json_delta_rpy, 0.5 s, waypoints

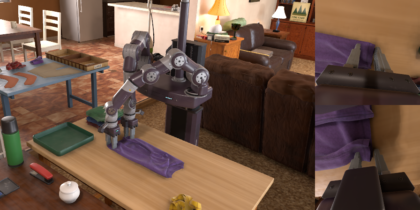R 298 -94 817, -1 0 -100, -6 -100 0, 37. L 434 -106 817, 0 0 -100, -6 -100 0, 37. Base. Camera 1469 932 1711, -75 -53 -40, -60 80 5

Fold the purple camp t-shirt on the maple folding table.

{"right": {"position": {"x": -0.1, "y": -0.2, "z": -3.8}, "grip": 0.35}, "left": {"position": {"x": -0.3, "y": 0.3, "z": -3.3}, "rotation": {"roll": 0.1, "pitch": 0.0, "yaw": -0.5}, "grip": 0.36}, "base": {"forward": 0.2, "left": 0.0, "turn_left": 0.0}}
